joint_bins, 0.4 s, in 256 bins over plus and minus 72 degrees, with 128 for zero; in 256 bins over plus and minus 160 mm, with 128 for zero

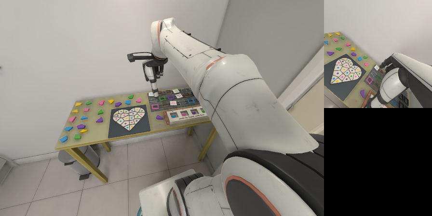R joints 4 -17 107 -13 62 -22, 539 -4 292, 0 0 -100, 100 0 0, 99, tips 21 -16 175, 21 148 176, 9 62 106, -14 57 96, -30 55 87. Torso joints 378. Base. Camera 18 128 648, 68 -25 -69, -34 -94 0

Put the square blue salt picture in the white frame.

125 134 125 117 124 154 130 128 143 129 128 111 129 128 128 128 128 128 128 128 128 128 128 128 128 128
